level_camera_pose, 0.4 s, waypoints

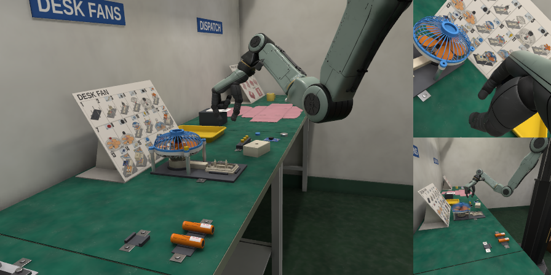R 57 216 1108, -1 100 0, -99 -1 13, 15, tips 19 32 149, 20 80 150, 8 52 90, -13 48 80. Base. Camera 1156, -1 25 97, 100 6 0
R514554527499600500401499513015t500500500i500500500m500500500r500500500 B500500500

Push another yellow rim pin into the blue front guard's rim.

R526556546500600500405500532014
